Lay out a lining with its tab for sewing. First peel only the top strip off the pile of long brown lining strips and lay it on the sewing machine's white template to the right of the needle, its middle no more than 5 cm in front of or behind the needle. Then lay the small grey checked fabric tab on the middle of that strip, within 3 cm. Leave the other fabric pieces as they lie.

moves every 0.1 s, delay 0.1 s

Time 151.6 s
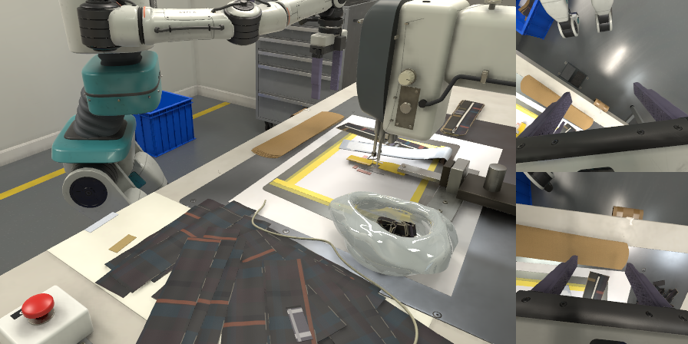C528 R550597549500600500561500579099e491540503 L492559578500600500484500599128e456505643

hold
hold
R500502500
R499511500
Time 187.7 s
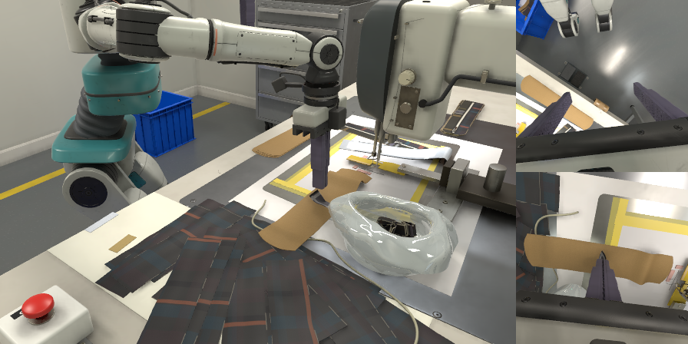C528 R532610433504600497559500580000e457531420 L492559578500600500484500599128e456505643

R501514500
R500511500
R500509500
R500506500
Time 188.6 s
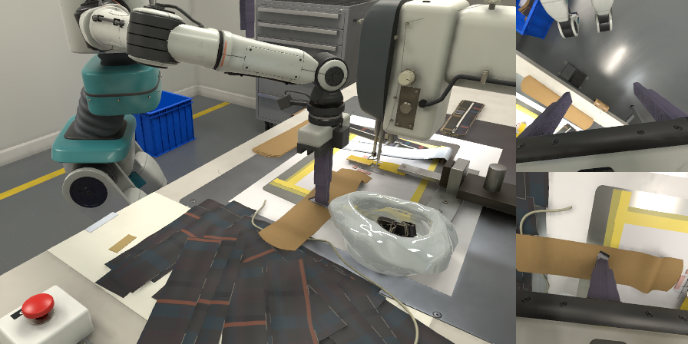C528 R533618433503600498559500581000e459533422 L492559578500600500484500599128e456505643

R495475501500500499509
R490471501499500498534
R484470501498500497500
R480469501496500496540
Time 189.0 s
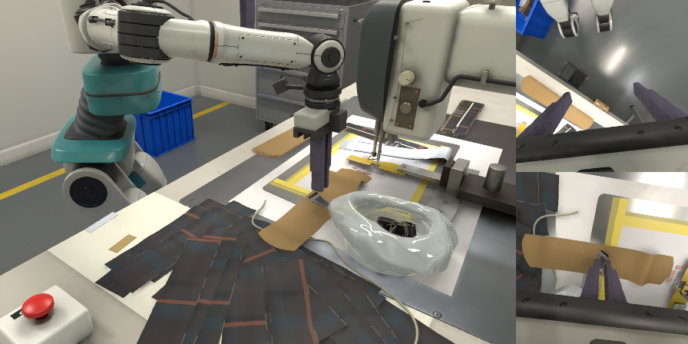C528 R531608433505600497559500581010e455531419 L492559578500600500484500599128e456505643

R478468501496500495540
R478469501497500496540
R481476501497500497528
R486483501498500498500
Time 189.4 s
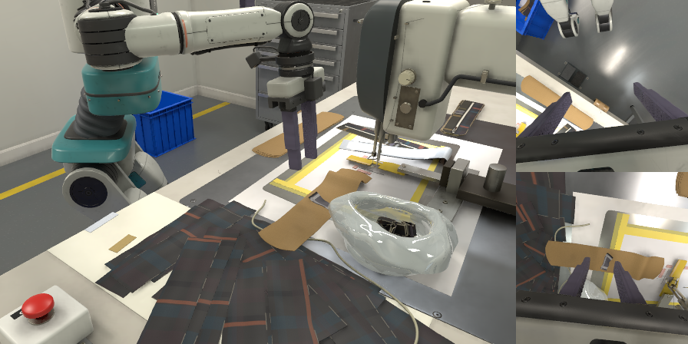C528 R521594433512599492559499581048e443532413 L492559578500600500484500599128e456505643

R493491501499500499500
R498498500
hold
hold
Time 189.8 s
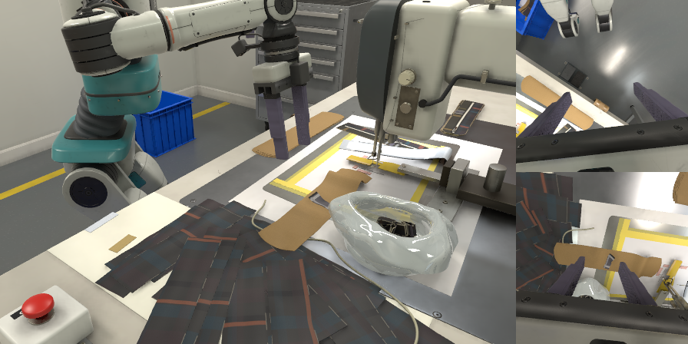C528 R518589434515598489559500581070e439533412 L492559578500600500484500599128e456505643

hold
hold
hold
hold
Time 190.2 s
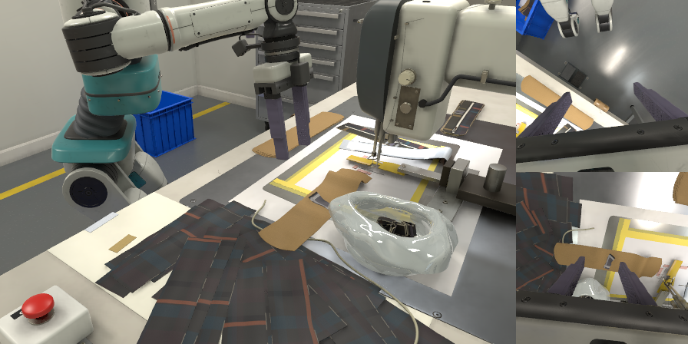C528 R518590434514598490559500581070e439533412 L492559578500600500484500599128e456505643

hold
hold
hold
hold
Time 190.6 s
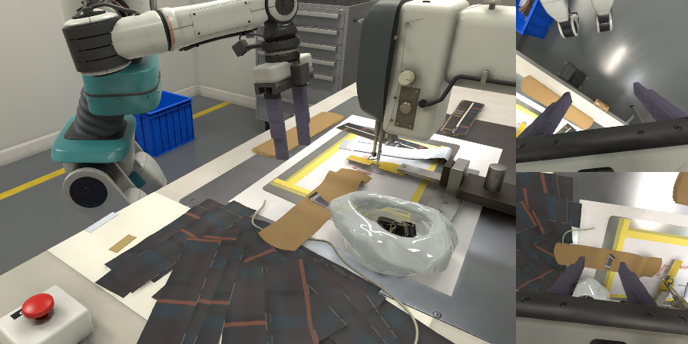C528 R518590434514598490559500581070e439533412 L492559578500600500484500599128e456505643

done
